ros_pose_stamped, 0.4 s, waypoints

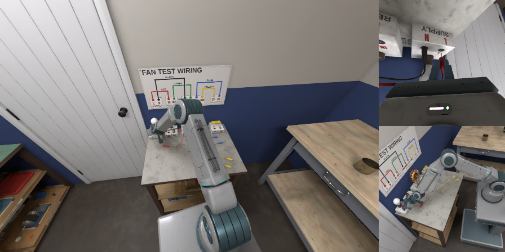R 764 215 86, 71 27 -65, -35 93 1, 11. Base. Head -16 42. Camera 4 128 771, 72 -20 -67, -27 -96 0
pose: {position: {x: 0.7640, y: 0.2146, z: 0.0858}, orientation: {x: -0.163, y: 0.895, z: 0.078, w: 0.409}}
gripper: {position: 0.0109}
base: {forward: 0.0000, left: 0.0000, turn_left: 0.000}
head: {pan: -0.273, tilt: 0.733}

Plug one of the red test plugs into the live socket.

pose: {position: {x: 0.7636, y: 0.2151, z: 0.0747}, orientation: {x: -0.167, y: 0.895, z: 0.070, w: 0.409}}
gripper: {position: 0.0000}
head: {pan: -0.274, tilt: 0.730}
